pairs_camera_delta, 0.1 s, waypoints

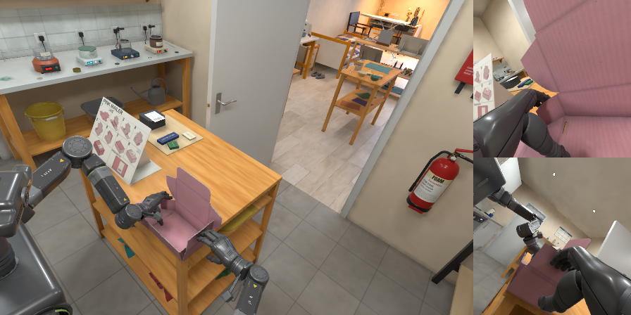R -115 330 980, -67 11 74, -37 -91 -19, 65, tips 15 7 125, 21 87 126, 4 87 126, -12 88 122, -27 88 110. L -308 228 1168, 24 54 81, -17 84 -51, 96, tips 15 12 123, 21 -108 123, 4 -107 125, -13 -107 122, -28 -104 102. Base. Camera 1807, 11 -79 -60

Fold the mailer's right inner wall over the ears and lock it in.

R: position x=-35 y=-19 z=+25 rotation rx=-0.6 ry=+0.5 rz=-0.5 grip=+1 thumb thumb_x=+0 thumb_y=+0 thumb_z=+0 index index_x=+0 index_y=+0 index_z=+0 middle middle_x=+0 middle_y=+0 middle_z=+0 ring ring_x=+0 ring_y=+0 ring_z=+0 little little_x=+0 little_y=+3 little_z=+0 | L: position x=-1 y=+6 z=+6 rotation rx=+1.0 ry=+0.0 rz=-0.4 thumb thumb_x=+2 thumb_y=+0 thumb_z=+0 index index_x=+0 index_y=+0 index_z=+0 middle middle_x=+0 middle_y=+0 middle_z=+0 ring ring_x=+0 ring_y=+0 ring_z=+0 | base forward=+0 left=+0 turn_left=+0.0
